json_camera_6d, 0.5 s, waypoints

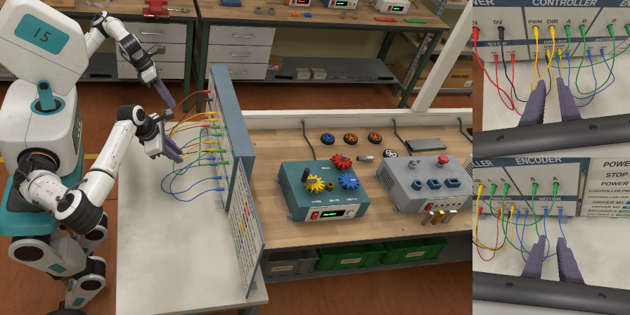R -190 -6 1307, 38 42 82, 15 85 -50, 22. L -244 -206 1506, 45 69 57, 21 54 -82, 22. Base. Camera 1204, 13 -72 -68
{"right": {"position": [-0.190, -0.006, 1.307], "rotation": [0.912, -0.315, -0.262, 0.150, 0.852, -0.501], "gripper": 0.022}, "left": {"position": [-0.244, -0.206, 1.506], "rotation": [0.866, -0.489, -0.102, 0.208, 0.538, -0.817], "gripper": 0.022}, "base": [0.000, 0.000, 0.000]}

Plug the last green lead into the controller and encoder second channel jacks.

{"right": {"position": [-0.213, 0.007, 1.299], "rotation": [0.913, -0.340, -0.225, 0.163, 0.810, -0.563], "gripper": 0.022}, "left": {"position": [-0.276, -0.226, 1.531], "rotation": [0.878, -0.468, -0.098, 0.208, 0.559, -0.802], "gripper": 0.022}, "base": [0.000, 0.000, 0.000]}
